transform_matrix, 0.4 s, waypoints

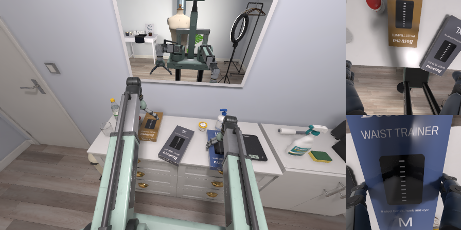R 594 -241 58, 0 0 -100, 0 100 0, 126, tips 0 -81 142, 12 80 143, -12 80 143. L 610 278 247, 0 0 -100, 0 -100 0, 126, tips 0 101 126, 12 -102 129, -12 -102 129. Camera 44 10 808, 74 9 -66, 12 -99 0
right matrix: -1.000 0.001 -0.004 0.594 0.001 1.000 -0.004 -0.241 0.004 -0.004 -1.000 0.058; gripper: 0.126; thumb: 0.000 -0.081 0.142; index: 0.012 0.080 0.143; middle: -0.012 0.080 0.143
left matrix: 1.000 0.001 0.000 0.610 0.001 -1.000 0.001 0.278 0.000 -0.001 -1.000 0.247; gripper: 0.126; thumb: 0.000 0.101 0.126; index: 0.012 -0.102 0.129; middle: -0.012 -0.102 0.129

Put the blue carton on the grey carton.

right matrix: -0.999 0.053 -0.004 0.599 0.053 0.999 -0.005 -0.164 0.003 -0.005 -1.000 0.102; thumb: 0.000 -0.056 0.149; index: 0.012 0.060 0.150; middle: -0.012 0.060 0.150
left thumb: 0.000 0.102 0.125; index: 0.012 -0.103 0.128; middle: -0.012 -0.103 0.128
